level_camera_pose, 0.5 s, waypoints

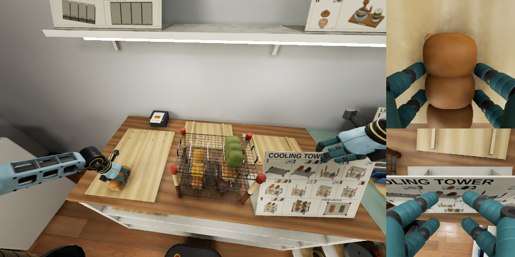R 447 355 244, 1 97 24, 100 0 -1, 26, tips 18 -21 131, 19 21 131, -19 21 131, -19 -22 131. L -369 627 296, 2 99 14, 99 0 -12, 52, tips 18 33 131, 19 -35 131, -19 -35 131, -19 35 131. Base. Head 6 44. Camera 1518, 0 69 72, 100 0 0
R612589311501597524600500499026t500500500i500500500m500500500r500500500 L408657324502599514599500488052t500500500i500500500m500500500r500500500 B500500500 E500500

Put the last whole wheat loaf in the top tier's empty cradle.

L408652324502599514599500488033t500496500i500507499m500507500r500492499
